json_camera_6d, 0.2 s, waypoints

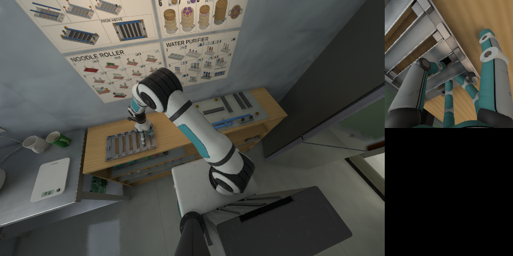R -326 33 922, -7 54 84, 95 -21 21, 30, tips 0 -25 146, 91 -30 145, 13 18 146, -13 18 146, -91 -30 144. Base. Camera 1631, 0 -51 -86
{"arm": {"position": [-0.326, 0.033, 0.922], "rotation": [-0.293, -0.814, 0.502, 0.954, -0.211, 0.215], "gripper": 0.030, "thumb": [0.000, -0.025, 0.146], "index": [0.091, -0.030, 0.145], "middle": [0.013, 0.018, 0.146], "ring": [-0.013, 0.018, 0.146], "little": [-0.091, -0.030, 0.144]}, "base": [0.000, 0.000, 0.000]}

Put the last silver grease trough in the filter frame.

{"arm": {"position": [-0.327, 0.033, 0.923], "rotation": [-0.291, -0.818, 0.496, 0.954, -0.210, 0.214], "gripper": 0.032, "thumb": [0.000, -0.026, 0.146], "index": [0.091, -0.030, 0.145], "middle": [0.015, 0.019, 0.146], "ring": [-0.014, 0.019, 0.146], "little": [-0.089, -0.029, 0.145]}, "base": [0.000, 0.000, 0.000]}
